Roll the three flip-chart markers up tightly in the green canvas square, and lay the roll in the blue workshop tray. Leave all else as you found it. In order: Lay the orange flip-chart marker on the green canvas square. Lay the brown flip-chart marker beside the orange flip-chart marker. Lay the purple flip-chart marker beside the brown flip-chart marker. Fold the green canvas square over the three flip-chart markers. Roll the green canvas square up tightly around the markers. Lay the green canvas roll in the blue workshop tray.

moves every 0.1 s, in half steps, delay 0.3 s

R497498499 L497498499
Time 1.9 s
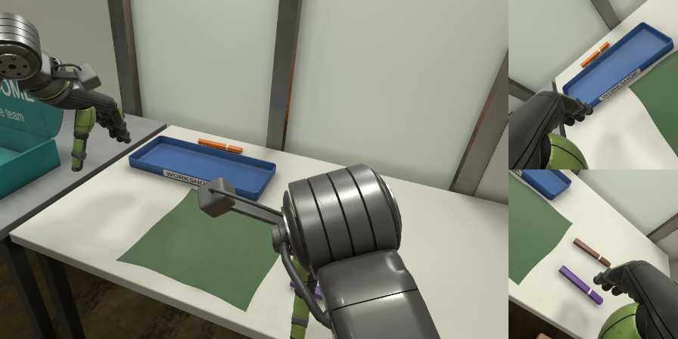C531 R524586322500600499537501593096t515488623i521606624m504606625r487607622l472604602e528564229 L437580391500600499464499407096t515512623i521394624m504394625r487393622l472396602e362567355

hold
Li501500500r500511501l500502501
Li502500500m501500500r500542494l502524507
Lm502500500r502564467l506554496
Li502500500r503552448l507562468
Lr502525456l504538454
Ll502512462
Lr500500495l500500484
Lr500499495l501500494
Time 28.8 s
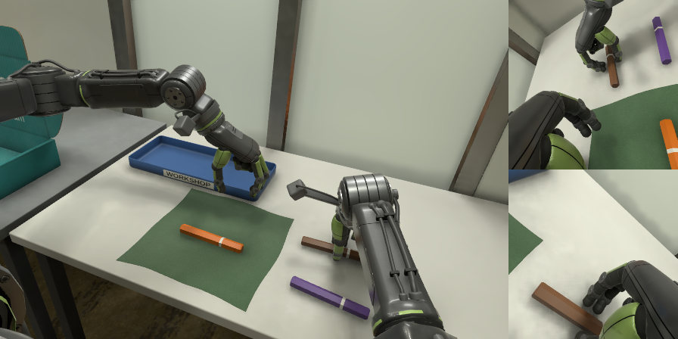C531 R550621379501600500532500595026t515525624i524566625m506566625r490540566l479539560e540580281 L499601399500600500400500501046t515484624i524423625m506422625r490460566l478460559e401563417

Rt499500500i500495500m500499500
Rt500504499i500499499m500498499
Rt501510497i499497498m500496497r500500498l500500498
Rt501516496i499495498m500494497r500500497l501500497
Ri499494498
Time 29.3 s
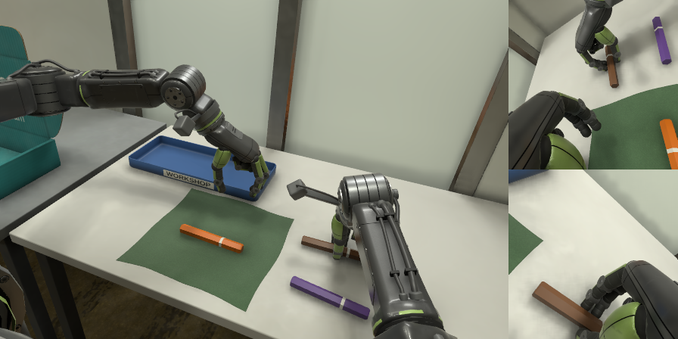C531 R550621379501600500532500595018t515528625i524561626m506561626r490540566l479539560e540580281 L499601399500600500400500501046t515484624i524423625m506422625r490460566l478460559e401563417

Rm500494498r500500497l501501497
R498486501t501514496i499493498r500500497
R497468499l501500498
R493446494496502502500m499493497r500500497l500500498
R488430488494506505500
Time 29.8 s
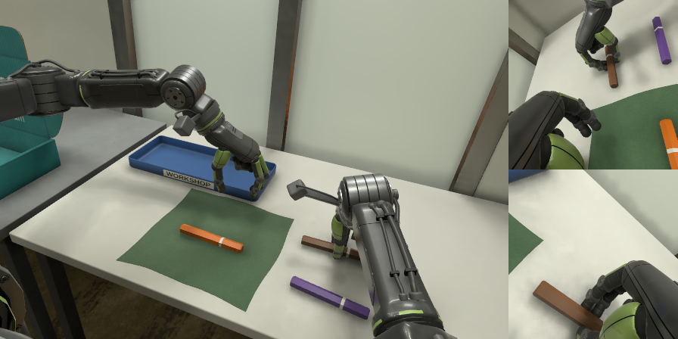C531 R550621379501600500532500595016t515530624i524560625m507560625r490540563l479539557e540580281 L499601399500600500400500501046t515484624i524423625m506422625r490460566l478460559e401563417

R471442476483514510500r500501497l500500498
R453472462468522517500
R441492455464526522500r500501498l500501498
R439498451462528522500
R441500450460528523500
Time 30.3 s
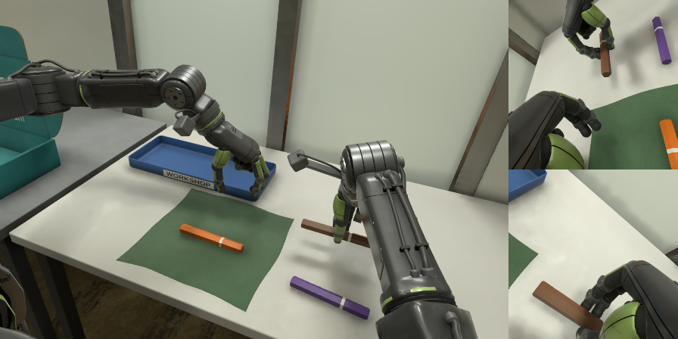C531 R547609377496600493537508593016t515530624i524560625m506560625r490540559l479540553e542574283 L499601399500600500400500501046t515484624i524423625m506422625r490460566l478460559e401563417

R441502450460528523500m500494498r499501499l500501499
R459500464472520515500e497494517
R482498484487508506500
R496498495r500502499
hold
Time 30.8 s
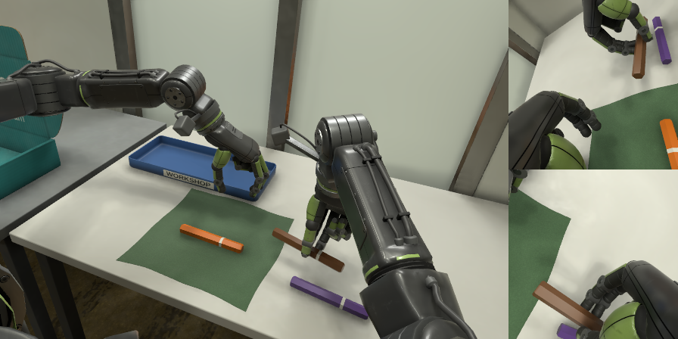C531 R531608362471589464553547571016t515530624i524560625m506560625r490541557l478541551e541572289 L499602399500600500400500501046t515484624i524423625m506422625r490460566l478460559e401563417

hold
hold
hold
R497500499
hold
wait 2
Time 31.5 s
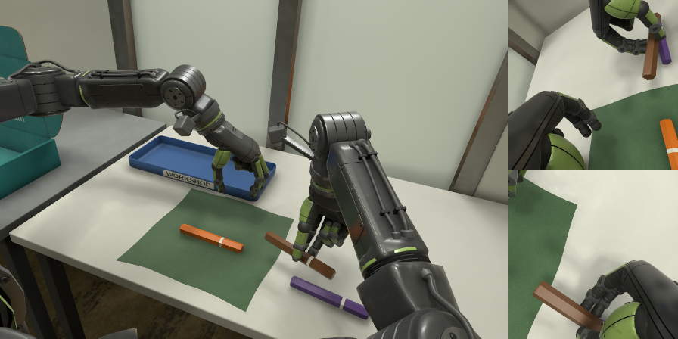C531 R529607361467586460554552566016t515530624i524560625m507560625r490543556l478541551e541572290 L499601399500600500400500501046t515484624i524423625m506422625r490460566l478460559e401563417

B500502506
B498506521
B496512539
B495517552
B495519560
B495519562
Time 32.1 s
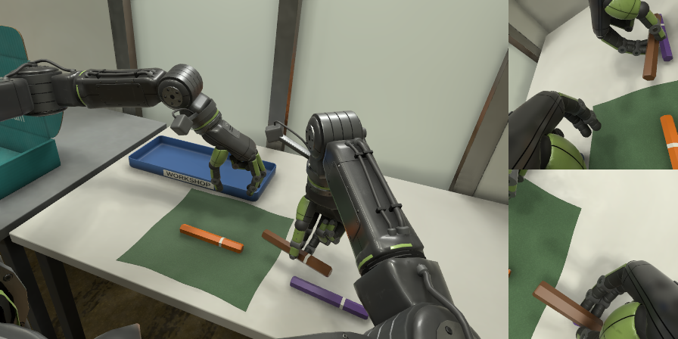C531 R526608364468586459552552568016t515530624i524560625m507560625r490543556l478541551e540572294 L496602401499600500400499498046t515484624i524423625m506422625r490460566l478460559e397563417

B495518557
B496514545
B497509530
R503498496501500502500 B499504513
hold
